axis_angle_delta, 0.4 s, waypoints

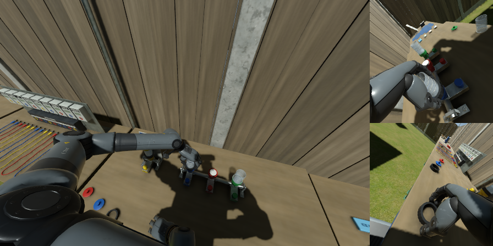R 158 142 22, 0 1 -100, 20 98 1, 69, tips 16 4 123, 27 89 125, 6 90 125, -16 90 121. L 475 97 122, 0 -1 -100, -2 100 -1, 53, tips 17 -13 123, 27 -81 125, 6 -83 124, -15 -76 121. Base. Camera 129 24 777, 70 21 -68, 29 -96 0

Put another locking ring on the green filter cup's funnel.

right position: 0.0 0.0 -0.1; rotation: -0.43 -0.68 -0.60 0.5; gripper: 4.0; thumb: 0.1 0.5 0.0; index: -0.1 -0.7 0.0; middle: 0.0 -1.1 0.0; ring: 0.1 -1.2 0.0
left position: 0.0 0.0 0.0; gripper: 3.8; thumb: 0.1 -1.5 -0.2; index: -0.1 0.9 -0.1; middle: 0.0 0.8 -0.1; ring: 0.0 0.0 0.0
base: 0.0 0.0 0.0
